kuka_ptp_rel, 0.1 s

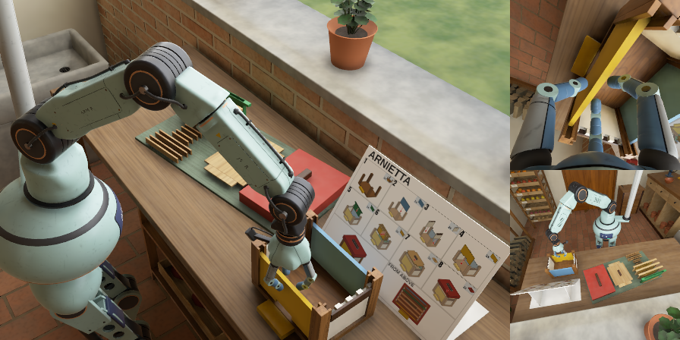R joints 44 47 83 3 46 -60, 415 -410 132, 0 -2 -100, 97 25 -1, 36, tips 0 -21 146, 24 16 146, -24 16 146. Torso joints 315. Base. Camera 81 -1082 1131, 27 70 -66, 93 -36 0

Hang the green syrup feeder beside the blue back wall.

GRIP(30.4)
SET_index({index_x -0.8, index_y -0.9, index_z 0.3})
SET_middle({middle_x 0.4, middle_y -1.0, middle_z 0.7})
